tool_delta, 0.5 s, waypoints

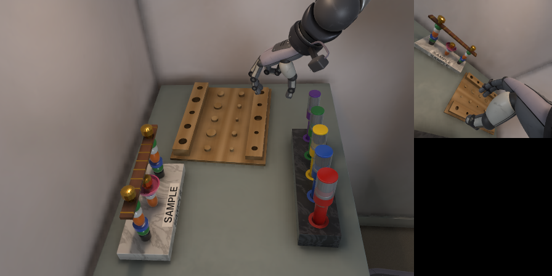R 91 442 596, 0 100 0, -90 0 44, 50, tips 12 8 104, 20 70 105, 5 70 105, -9 34 55. Base. Camera 687, -7 68 73, 99 10 0

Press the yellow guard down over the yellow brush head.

R495525495499500504501t500500500i500500500m500500500r500500500 B500500500
